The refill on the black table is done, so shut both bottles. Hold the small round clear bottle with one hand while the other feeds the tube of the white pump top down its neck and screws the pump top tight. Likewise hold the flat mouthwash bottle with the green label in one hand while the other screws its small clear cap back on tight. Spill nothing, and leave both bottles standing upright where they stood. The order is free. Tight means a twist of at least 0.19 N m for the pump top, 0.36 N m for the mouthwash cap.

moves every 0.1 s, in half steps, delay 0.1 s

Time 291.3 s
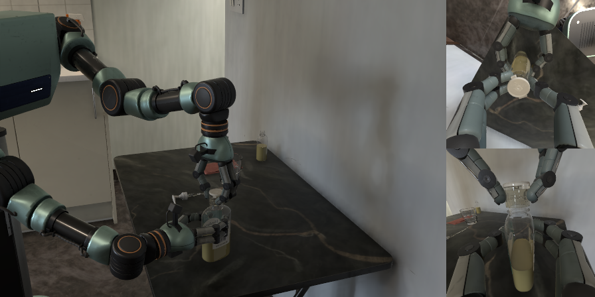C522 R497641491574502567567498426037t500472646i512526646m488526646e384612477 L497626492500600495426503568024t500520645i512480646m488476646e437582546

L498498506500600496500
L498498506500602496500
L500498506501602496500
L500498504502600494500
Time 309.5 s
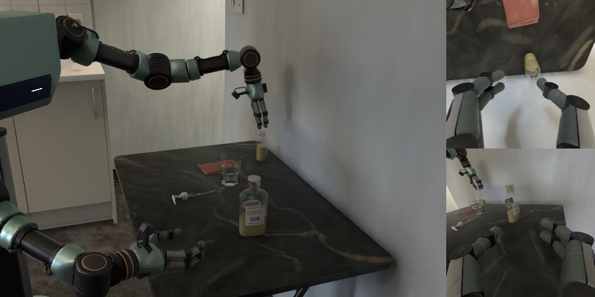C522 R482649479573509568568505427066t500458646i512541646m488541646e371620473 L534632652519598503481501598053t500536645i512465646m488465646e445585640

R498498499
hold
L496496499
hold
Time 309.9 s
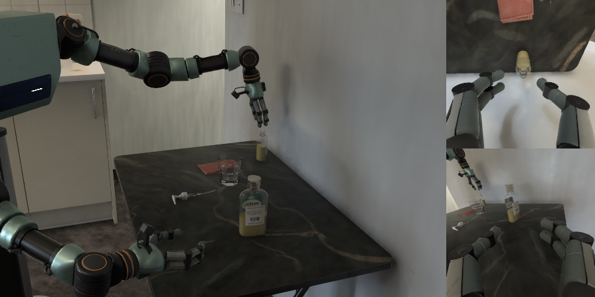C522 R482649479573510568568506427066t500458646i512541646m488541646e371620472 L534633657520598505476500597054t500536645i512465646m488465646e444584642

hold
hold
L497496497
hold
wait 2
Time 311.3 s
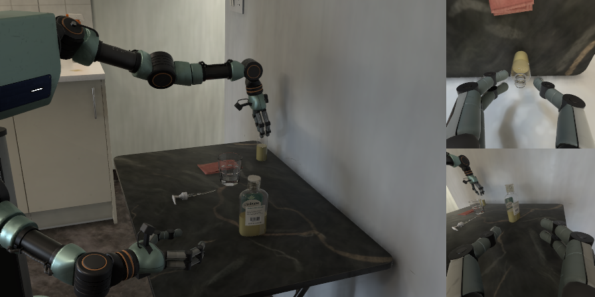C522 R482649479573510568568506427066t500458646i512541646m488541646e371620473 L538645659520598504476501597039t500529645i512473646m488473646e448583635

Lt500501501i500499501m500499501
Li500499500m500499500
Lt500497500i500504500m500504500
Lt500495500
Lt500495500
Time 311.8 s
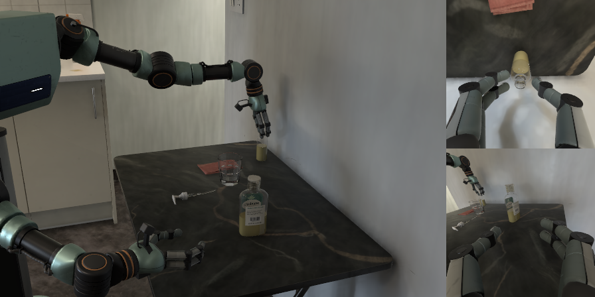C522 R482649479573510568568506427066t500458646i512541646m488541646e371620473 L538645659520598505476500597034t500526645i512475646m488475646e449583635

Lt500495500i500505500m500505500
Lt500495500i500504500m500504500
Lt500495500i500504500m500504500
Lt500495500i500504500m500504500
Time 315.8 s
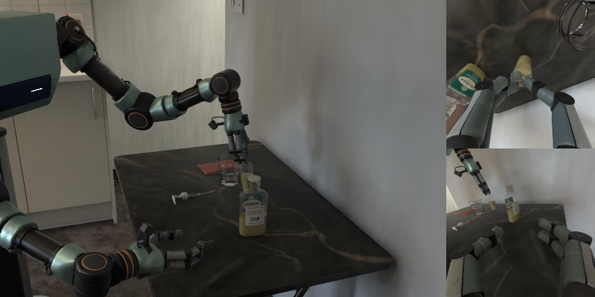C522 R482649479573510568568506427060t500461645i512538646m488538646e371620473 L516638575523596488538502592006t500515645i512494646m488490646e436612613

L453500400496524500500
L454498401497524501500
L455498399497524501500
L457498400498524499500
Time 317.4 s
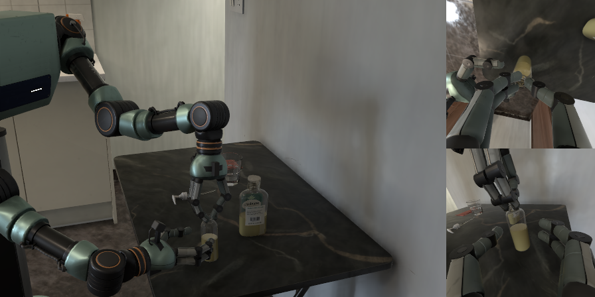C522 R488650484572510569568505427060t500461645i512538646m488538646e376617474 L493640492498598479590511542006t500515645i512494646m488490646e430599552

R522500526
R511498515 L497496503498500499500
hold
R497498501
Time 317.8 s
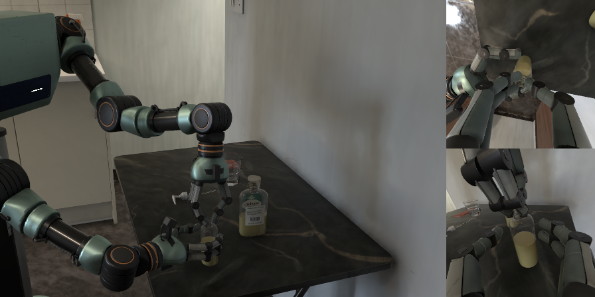C522 R492650488572510569568505427060t500461645i512538646m488538646e382613475 L494640490497598479591511540005t500515645i512494646m488490646e432595550

Lt500476488i500513494
hold
hold
L499498504m500526485
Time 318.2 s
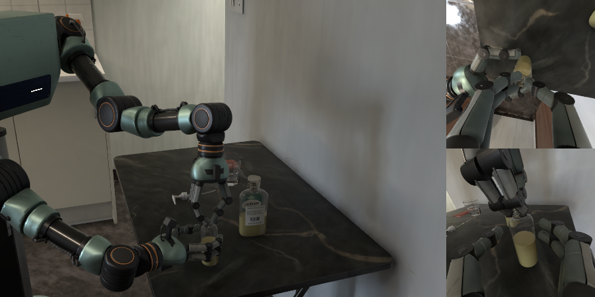C522 R492650488572510569568505427060t500461645i512538646m488538646e382613475 L494640490497598479591511540006t500515645i512494646m488490646e432595550

hold
L499498504
hold
hold
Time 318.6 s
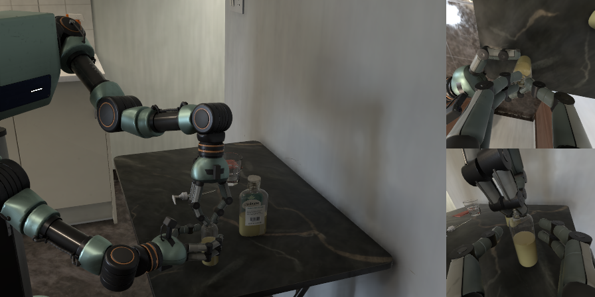C522 R492650488572510569568505427060t500461645i512538646m488538646e382613475 L494640490497598479591511540006t500515645i512494646m488490646e432595550

hold
Rt500505500i500495500m500495500
hold
Rm500495500
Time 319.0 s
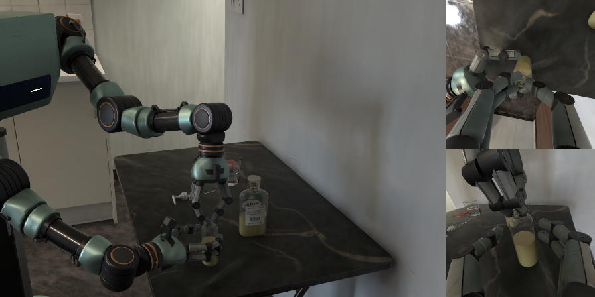C522 R492650488572510569568505427056t500463645i512536646m488536646e382613475 L494640490497598479591511540006t500515645i512494646m488490646e432595550

Rt500505500i500495500m500495500
Ri500495500m500495500
Rt500504500m500495500
Rt500504500i500496500m500501500
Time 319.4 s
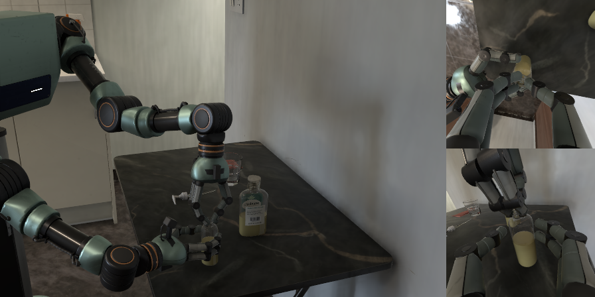C522 R492650488572510568568505427045t500468645i512531646m488531647e382613475 L494640490497598479591511540006t500515645i512494646m488490646e432595550

Rt500504500i500496500m500501500
Rt500504500i500496500
Rt500504500i500496500
Rt500504500i500501500
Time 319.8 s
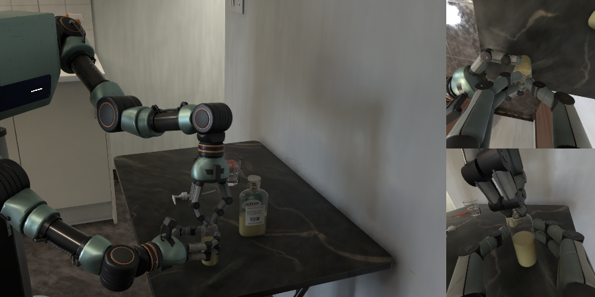C522 R492650488572510568568505427039t500473645i512528646m488531647e382612475 L494640490497598479591511540006t500515645i512494646m488490646e432595550

Rt500504500 Li500512495m500527484
Rt500504499i500495499m500496499
Rt500514495i500485496m500487497
Rt500523490i500478493m500479494
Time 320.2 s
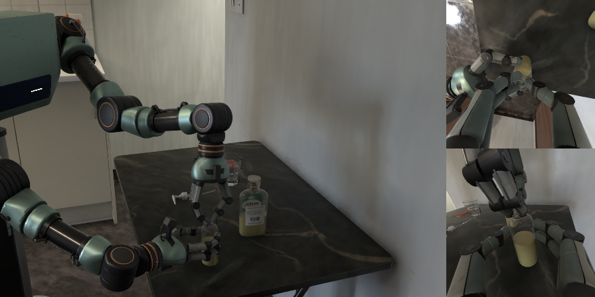C522 R492650488572510569568505427037t500476645i512528646m488531646e382613475 L494640490497598479591511540006t500515645i512494646m488490646e432595550

Rt500525489i500477493m500478494
Rt500526489i500477493
hold
hold
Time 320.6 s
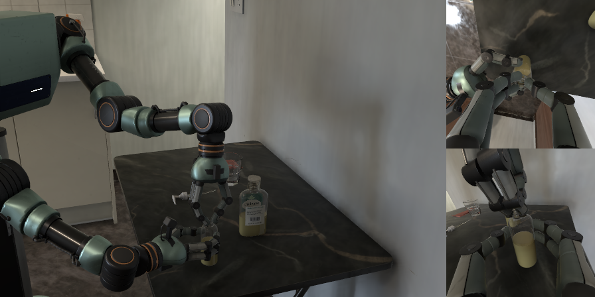C522 R492650488572510569568505427033t500477645i512526646m488529646e382612475 L494640490497598479591511540006t500515645i512494646m488490646e432595550

Lt500487495i500506497m500514493
Lt500499500i500501500m500501500
Lt500501500i500498500m500499500
Lt500502500i500497500m500498500
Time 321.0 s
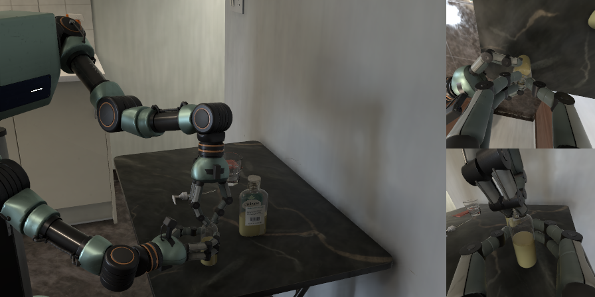C522 R492651488572510569568505427033t500477645i512526646m488529646e382612475 L494640490497598479591511540008t500517646i512494646m488489646e432595550

Lt500503499i500496499m500497499
Lt500508500i500487500m500491500
Lt500516500i500476500m500480500
Lt500512500m500483500
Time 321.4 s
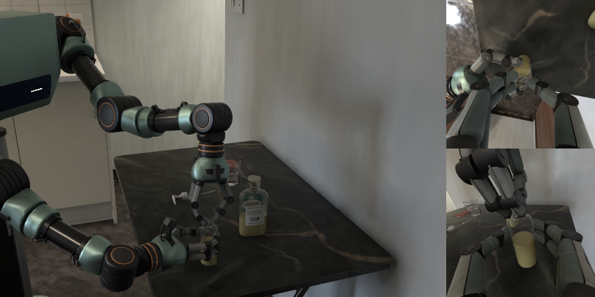C522 R492651488572510569568505427033t500477645i512526646m488529646e382613475 L494640490497598479591511540021t500523645i512485646m488483646e432595550

Lt500505500i500488500m500490500
hold
L497488507t500499500
L494468515497496501500
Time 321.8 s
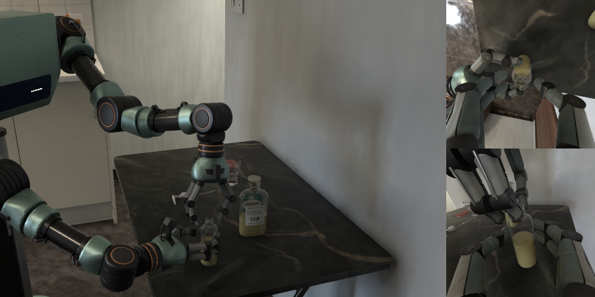C522 R492651488572510569568505427033t500477645i512526646m488529646e382613475 L494640490497598479591511540044t500531645i512470646m488470646e432595550

L489460530493484502500
L480468548485470505500
L471488570481454510500
L466508590480442512500
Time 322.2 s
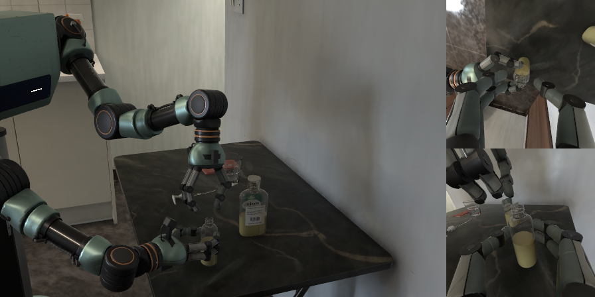C522 R492651488572510569568505427033t500477645i512526646m488529646e382613475 L491633497499596471584517552044t500531645i512470646m488470646e429601553

R495496502499500497500 L467526599484436515500
R492496499495498492500 L471534603488436515500
R491498496493498491500 L475540604494438517500
L477540600499444515500
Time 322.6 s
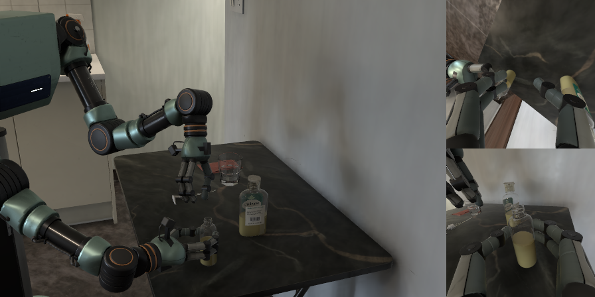C522 R492650488572509569569501428033t500477645i512526646m488529646e382613475 L485639518505592462550530581044t500531645i512470646m488470646e419618569

L478538601503450514500
L478534603507452516500
L477532605509454514500
L476528602510458512500
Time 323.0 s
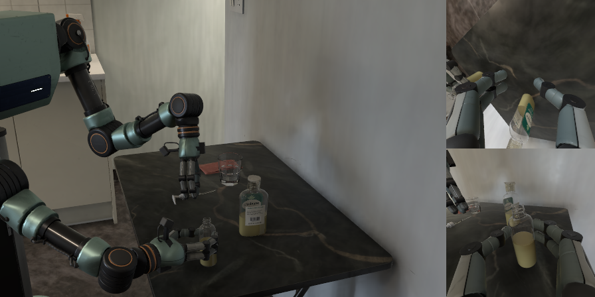C522 R491650488572509569569500428033t500477645i512526646m488529646e381613475 L481648541509594468511531594044t500531645i512470646m488470646e412627593

R496496500 L473524605512460513500
L471522604514464514500
L471520603515468512500
L474518597517470513500
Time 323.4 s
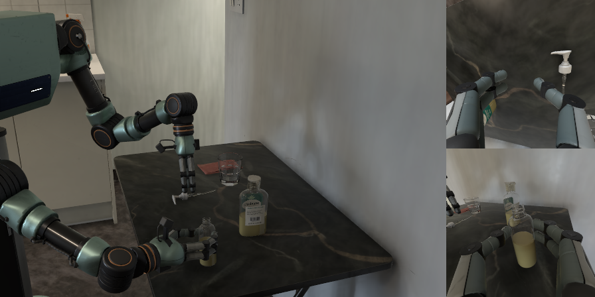C522 R491650488572509569569500428033t500477645i512526646m488529646e381613475 L476652561508597478486523596044t500531645i512470646m488470646e410628609

L477514581515476512500
L482512564512482509500
L489508541509488505500
L493502519
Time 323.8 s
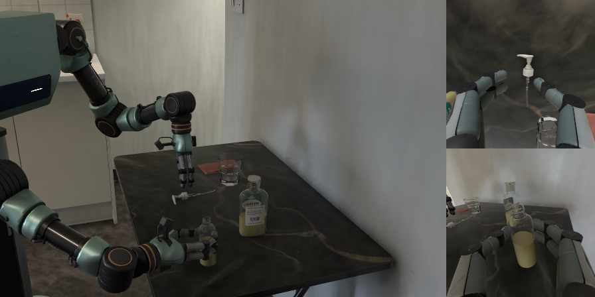C522 R491650488572509569569500428033t500477645i512526646m488529646e381613475 L472656576504599488469513594044t500531645i512470646m488470646e409624627

hold
hold
hold
hold
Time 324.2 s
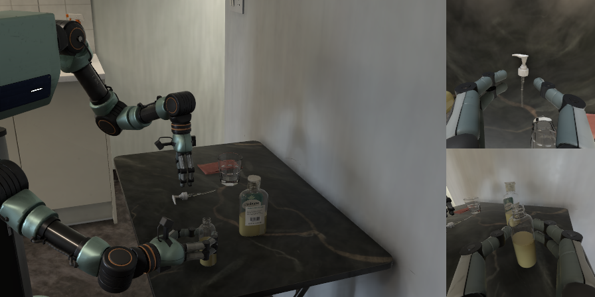C522 R491650488572509569569500428033t500477645i512526646m488529646e381613475 L471656578503599489468511594044t500531645i512470646m488470646e408623629

hold
L499498497
hold
hold
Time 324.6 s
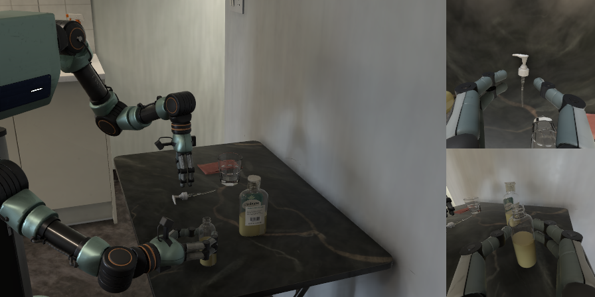C522 R491650488572509569569500428033t500477645i512526646m488529646e381613475 L472656577503599489468511594044t500531645i512470646m488470646e409623628

hold
L496520499504502500500t500495500i500504500m500505500
L496544499508502501500
L494552498510502502500i500504500
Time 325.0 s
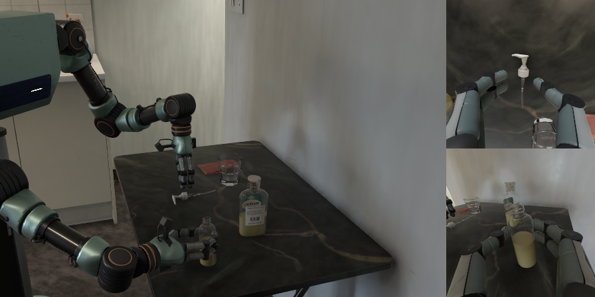C522 R491650488572509569569500428033t500477645i512526646m488529646e381613475 L471659577503600491469510594040t500528645i512471646m488472646e408624627

L496544499i500501500m500501500
L496538499504500500500t500493498i500504499m500505499
L496532500503500499500t500498500i500501500m500501500
L497518501t500495499i500504500m500504500
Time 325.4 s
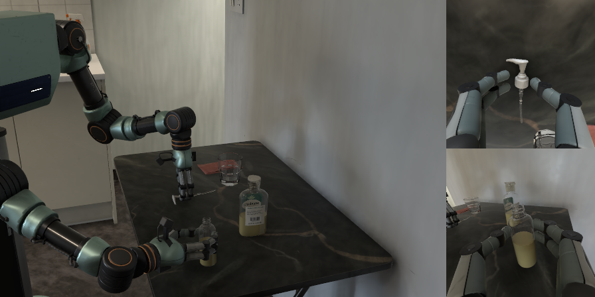C522 R491650488572509569569500428033t500477645i512526646m488529646e381613475 L471668577502600495469505595030t500523645i512475646m488476646e404627620

Lt500503501i500500501m500499501
Lt500504501
Lt500505501
Lt500499501i500504500m500504500
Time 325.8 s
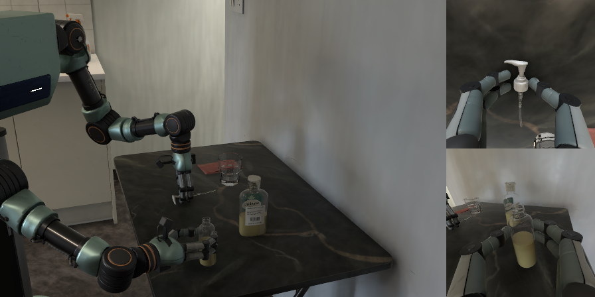C522 R491650488572509569569500428033t500477645i512526646m488529646e381613475 L471670577502600496469505595030t500523644i512475647m488476647e403628619

Lt500496501i500511500m500506500
Lt500495501i500510500
Li500505500m500506500
L499502497t500495500i500503500m500505500
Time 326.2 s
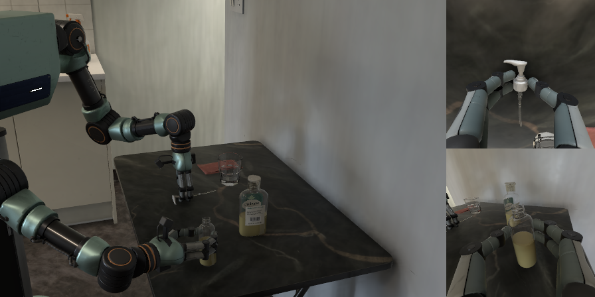C522 R491650488572509569569500428033t500477645i512526646m488529646e381613475 L471669577502600496469505595020t500520645i512484647m488481647e403628619

Lt500499500i500501500m500501500
Lt500490496i500508497m500507497
Lt500482492i500513494m500513494
Lt500480492i500514494m500515494
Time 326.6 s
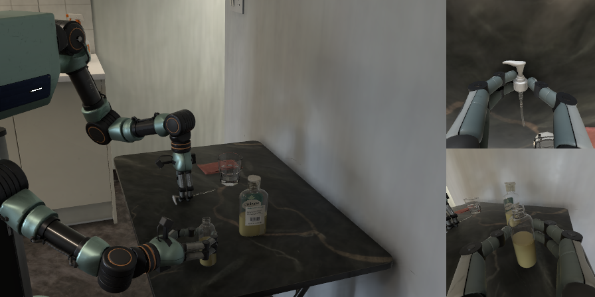C522 R491650488572509569569500428033t500477645i512526646m488529646e381613475 L471669577502600496469505595016t500518645i512486646m488483647e403628619

Lt500482492
Lt500482492i500513495m500515494
hold
hold
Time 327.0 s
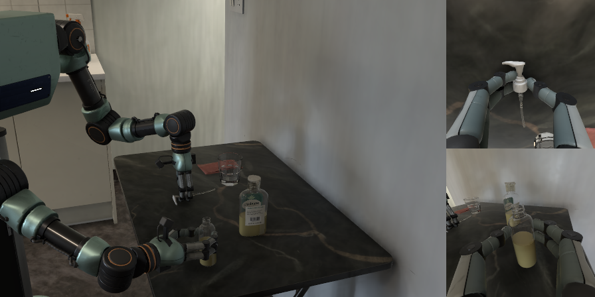C522 R491650488572509569569500428033t500477645i512526646m488529646e381613475 L471670577502600496469505595014t500517644i512487645m488484646e403628619

R499496502500502500500 L500472496496498499500
R500496504 L502444488492496499500
R502496507503504499500 L510426468480486497500
R502494507504504500500 L519424445465476495500
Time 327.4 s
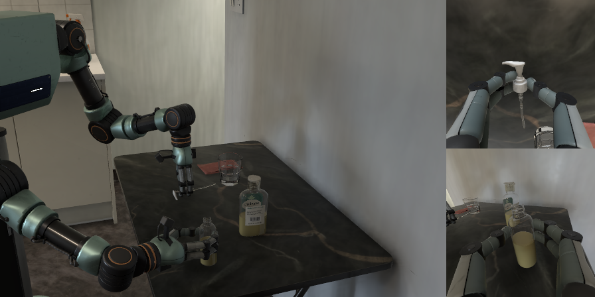C522 R492650488573509568569500427033t500477645i512526646m488529646e381613475 L472663575503600492467509594014t500517644i512487646m488484646e404627621

R502494507504504501500 L525428428454470497500
R503494508502504501500 L529432419449466500500
R503494510504504501500 L530434415445464503500
R503494508504506500500 L532434412442462506500
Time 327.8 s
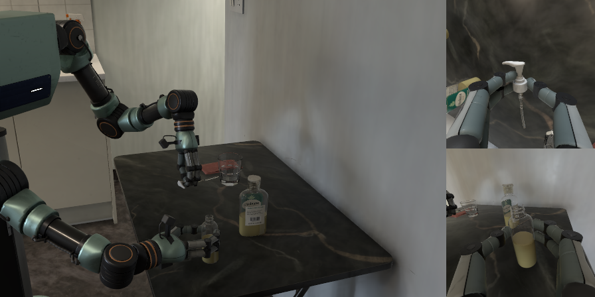C522 R493650490575508566566502425033t500477645i512526646m488529646e380614477 L478648559510592462448537577014t500517644i512487646m488484646e411624624

R502494507504506500500 L530436415443464510500
R502494507 L528436415441464514500
R502494507504504501500 L529436413442464518500
R503494508504504501500 L529438413441464520500
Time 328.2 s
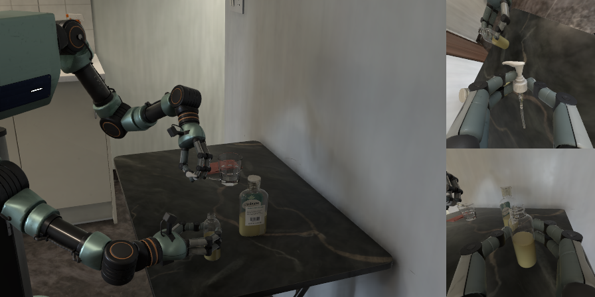C522 R494649491577506564564504423033t500477645i512526646m488529646e379615479 L484635541517572432428556541014t500517644i512487646m488484646e413623623

R502494507502504501500 L531438413439466524500
R502492507502504501500 L529438413439466526500
R502496507502504501500 L530438411439468530500
R502496507504504500500 L528438410438470532500
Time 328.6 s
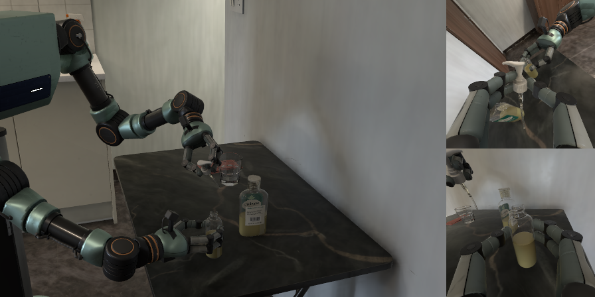C522 R495648493579506562561507421033t500477645i512526646m488529646e379616481 L491622523525542413413549499014t500517644i512487646m488484646e413626613

R500496504 L527440414440474533500
R500496504502504501500 L524444419445478532500
R500494504 L522454431453482529500
R500494504502502501500 L518462443460486525500
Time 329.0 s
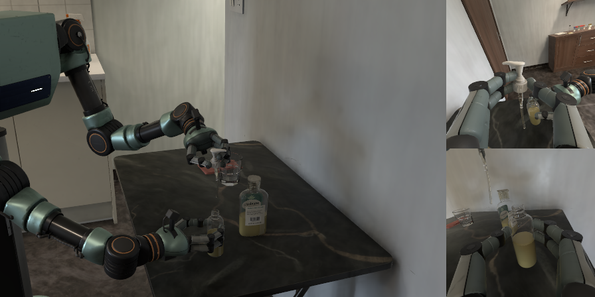C522 R496648494580505560559508420033t500477645i512526646m488529646e378617483 L497609505535512407407520468014t500517644i512487646m488484646e410628595

R500494504503502499500 L511480461472490517500
L506492474481492510500
R499496504 L500500489492496505500
hold
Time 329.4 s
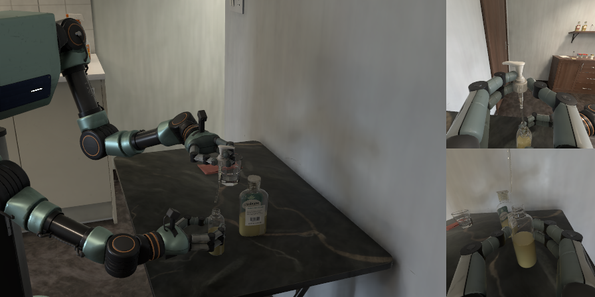C522 R496648494581504559558509419033t500477645i512526646m488529646e378617484 L500606497540500409409502460014t500517644i512487646m488484646e408628585

L497498501
hold
hold
L501502498
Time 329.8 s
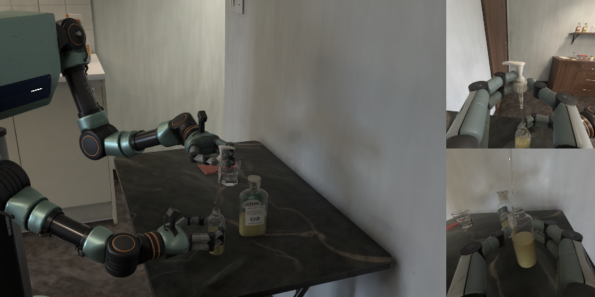C522 R496648494581504559558509419033t500477645i512526646m488529646e378617484 L500606497540500408408502460014t500517644i512487646m488484646e408628585

L501506496
L501510496
L501512498
L498512499
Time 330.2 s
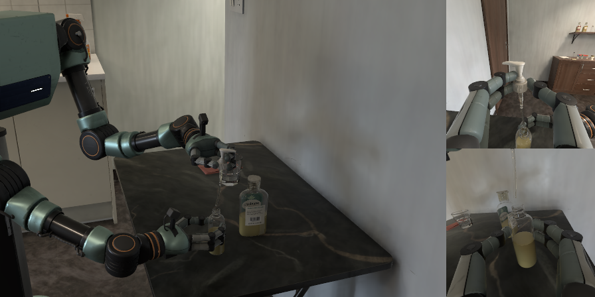C522 R496648494581504559558509419033t500477645i512526646m488529646e378617484 L501608496540500408408502460014t500517644i512487646m488484646e408628584

L496512499
L496512500
L496514500
L490522503
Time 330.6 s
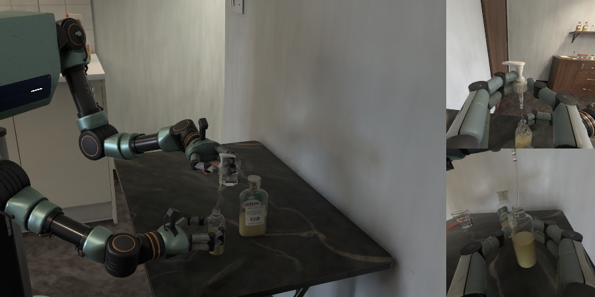C522 R496648494581504559558509419033t500477645i512526646m488529646e378617484 L501611496540500408408502460014t500517644i512487646m488484646e407628584

L487532501
Ri500477492m500480495 L487538501
L487540501
L490538503t500483493m500516493
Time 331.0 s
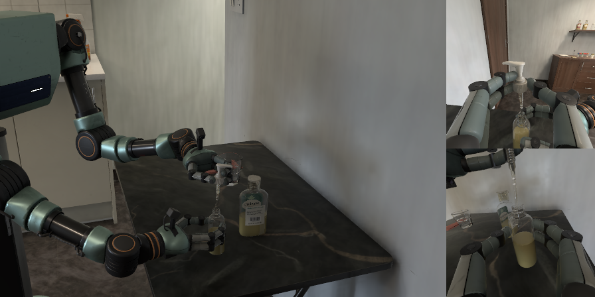C522 R496648494581504559558509419033t500477645i512526646m488529646e378617484 L499618496540500408408502460014t500517644i512487646m488484646e405629585

L493540502
L494540500
L494538500
Ri500478493m500479494 L496530500
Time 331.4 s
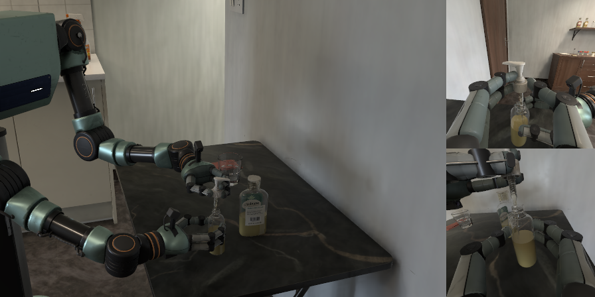C522 R496648494581504559558509419033t500477645i512526646m488529646e378617484 L497627496540500408408502460014t500517644i512487646m488484646e403629586

L497524501
L498522499
L498518499
L498510499
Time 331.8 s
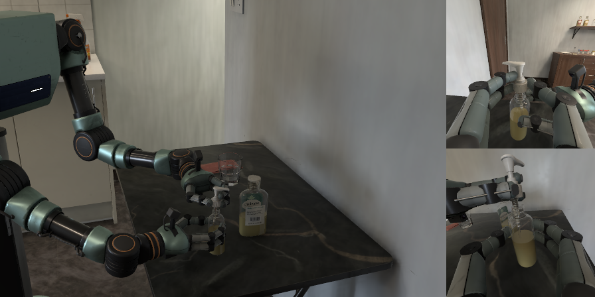C522 R496648494581504559558509419033t500477645i512526646m488529646e378617484 L497632496540500408408502460014t500517644i512487645m488484646e402629586

hold
hold
hold
L497498501
